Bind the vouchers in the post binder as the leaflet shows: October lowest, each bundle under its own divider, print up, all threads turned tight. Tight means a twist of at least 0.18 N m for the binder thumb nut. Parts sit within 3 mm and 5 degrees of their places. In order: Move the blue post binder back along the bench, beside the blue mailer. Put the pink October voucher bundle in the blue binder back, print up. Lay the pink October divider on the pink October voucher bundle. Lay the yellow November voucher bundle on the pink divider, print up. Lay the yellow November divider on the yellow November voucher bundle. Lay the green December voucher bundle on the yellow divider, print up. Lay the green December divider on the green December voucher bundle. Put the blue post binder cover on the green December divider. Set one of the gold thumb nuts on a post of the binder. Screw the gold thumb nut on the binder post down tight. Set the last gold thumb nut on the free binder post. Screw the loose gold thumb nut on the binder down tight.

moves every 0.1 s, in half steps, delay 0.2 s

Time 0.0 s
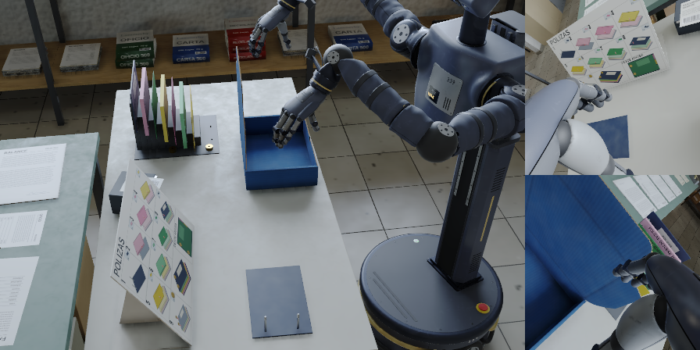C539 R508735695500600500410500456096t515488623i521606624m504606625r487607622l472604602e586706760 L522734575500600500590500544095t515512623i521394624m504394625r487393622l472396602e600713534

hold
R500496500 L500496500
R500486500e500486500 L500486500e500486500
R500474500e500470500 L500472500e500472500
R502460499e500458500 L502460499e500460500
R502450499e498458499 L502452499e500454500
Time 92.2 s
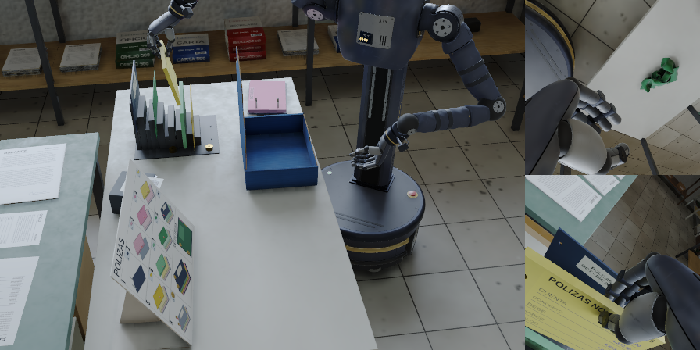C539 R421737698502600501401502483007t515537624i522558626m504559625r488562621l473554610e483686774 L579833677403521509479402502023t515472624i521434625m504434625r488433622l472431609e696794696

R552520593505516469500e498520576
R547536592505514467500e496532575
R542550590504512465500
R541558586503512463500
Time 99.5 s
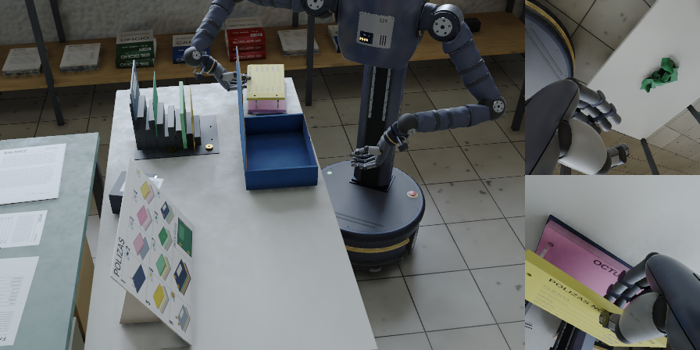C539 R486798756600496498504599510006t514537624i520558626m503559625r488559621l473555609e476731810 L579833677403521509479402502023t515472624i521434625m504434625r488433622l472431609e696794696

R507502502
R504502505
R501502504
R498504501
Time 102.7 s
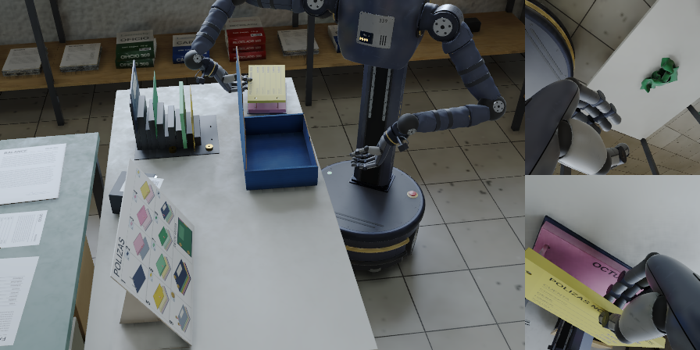C539 R487799756600495500505599514006t515537624i520558626m503558625r488559621l472554609e476733809 L579833677403521509479402502023t515472624i521434625m504434625r488433622l472431609e696794696

hold
R500502500496500514500t503526488i500486495m501496498
R500506500494500527500t502524490i500488496r500499500
R500506500493500531500t502522491i500489496m501497499
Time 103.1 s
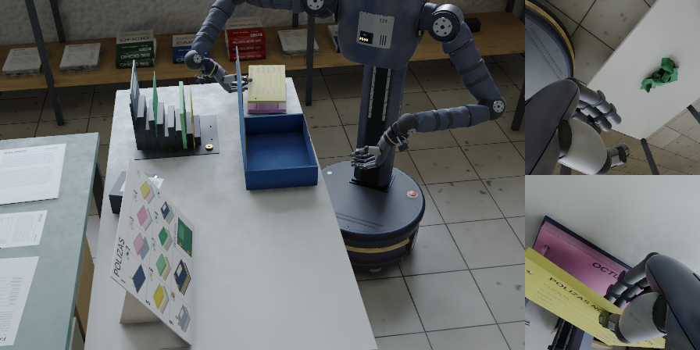C539 R487800756600499500501599513007t515537624i521558626m503559625r488559621l472555609e476732809 L579833677403521509479402502023t515472624i521434625m504434625r488433622l472431609e696794696

R500508500495500531500t502520492i500490496m500497499
R500508500495500533500t502519492
R500508500495500533500t502519493i499491497
R500508500495500533500t502518493i499492498m500497499
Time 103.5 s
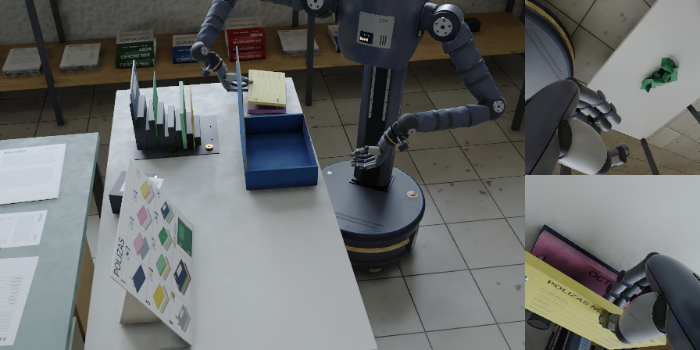C539 R487803756597522500478597508007t514536624i522557626m504559625r487560621l473557609e478723813 L579833677403521509479402502023t515472624i521434625m504434625r488433622l472431609e696794696

R500508500495500533500i499493498m500498499e517468520
R501508502496500535500
R501508502495498533500t502513496i499494498l500499500
R499504504496498520500t501504499i500497499m500498499r500498499l500501500
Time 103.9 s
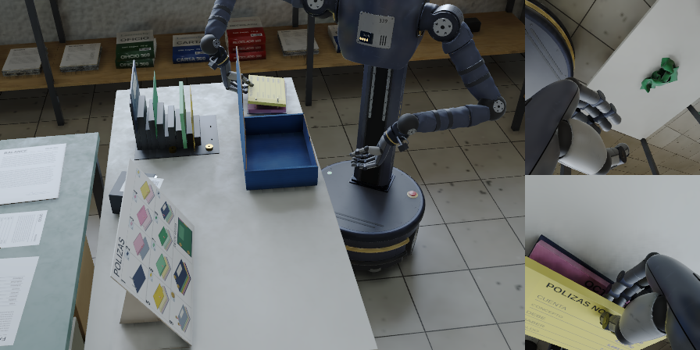C539 R487805756591542499458591503008t514537624i522559626m503561626r487562622l473555609e480717816 L579833677403521509479402502023t515472624i521434625m504434625r488433622l472431609e696794697

R496502507499500509500t500498501i500499500m500499500r500500499l500503500
R494500514501500510500t499497500i500500499m500501499r500502500l500504500
R493498519502500514500t499496500i500501499m500503499r500503500l500505500
R496496522501500518500t499496499i500503499m500505499r500504500l500505500
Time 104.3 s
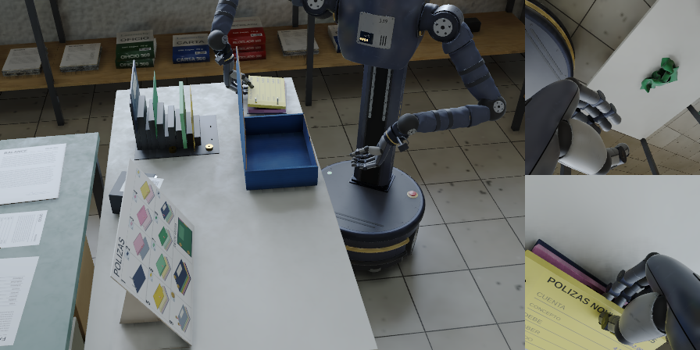C539 R486806756584554498446584501011t515535625i522561627m503561626r487563622l473557609e483712819 L579833677403521509479402502023t515472624i521434625m504434625r488433622l472431609e696794696

R499496523501500523500t500495500i499506499m500505500l500508500
R500500519503500522500i499504499m501502500r500500499
R498504513501500518500i499502500m501499500
R497506509499500511500t501499500i500499500
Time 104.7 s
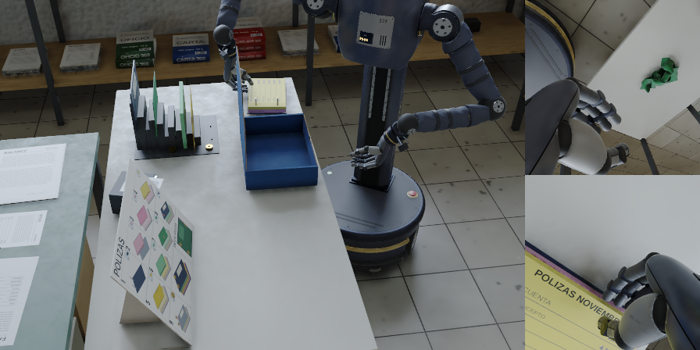C539 R485806761576566498434576501021t514530624i521565626m503566625r487567622l473565609e486705821 L579833677403521509479402502023t515472624i521434625m504434625r488433622l472431609e696794696

R493504512
R484498515500500494500
R475490514500500487500
R480492508501500489500
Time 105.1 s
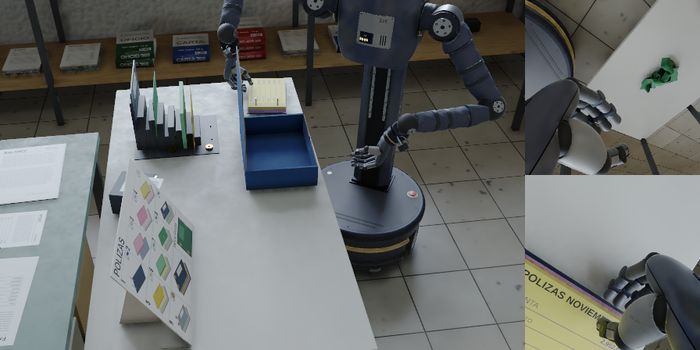C539 R484808764571570498430571501021t515529624i521565625m504565625r487566621l473567609e488702821 L579833677403521509479402502023t515472624i521434625m504434625r488433622l472431609e696794696

R492498502500500494500
hold
hold
R496472501t500503500i500496500m500496500r500497500l500496500
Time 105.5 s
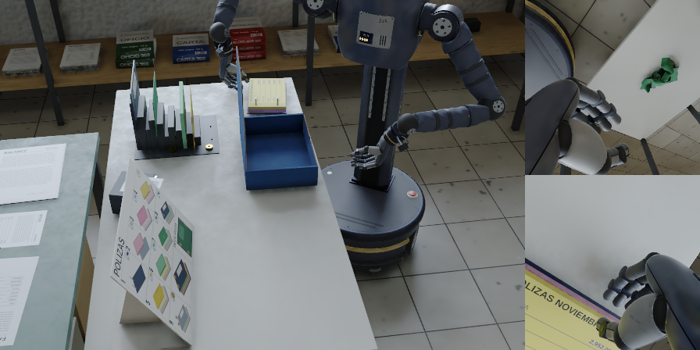C539 R481806765576565498435576501021t515529624i521565625m504565625r487566621l473567609e488704822 L579833677403521509479402502023t515472624i521434625m504434625r488433622l472431609e696794696

R489442499499500502500t500504500r500496500
R483424484497502511500t500501500i500499500m500499500
R477420467494504521500t501507498i500497499m500498499
R474426456490506528500t500501500i500499500m500499500
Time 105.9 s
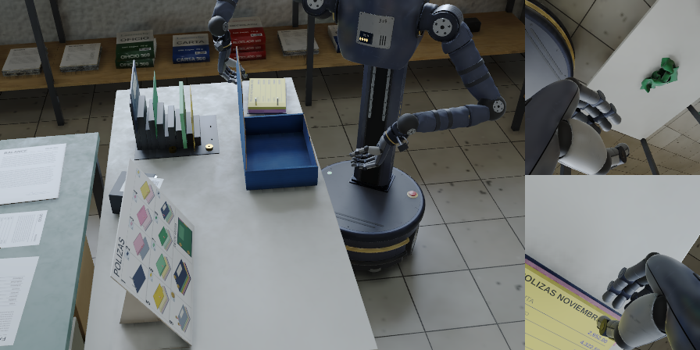C539 R479798765575566498434575501015t515531624i521562625m504561625r487563621l473564609e490701823 L579833677403521509479402502023t515472624i521434625m504434625r488433622l472431609e696794696

R472436448489506533500t500506499i500496499m500497499
R470442442490506535500t501509497i500494498m500497499
R470446436490506535500t500498501i500501500m500501500
R469450432488504537500i500503501
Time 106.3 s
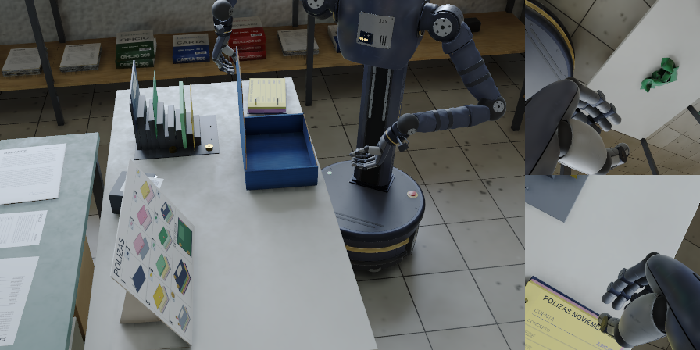C539 R473784755558581490419559499009t515536623i521559625m504560625r487562621l473563609e496694825 L579833677403521509479402502023t515472624i521434625m504434625r488433622l472431609e696794696

R466454431488504537500
R466458429490504535500
R463462426490504535500
R461468426490504536500
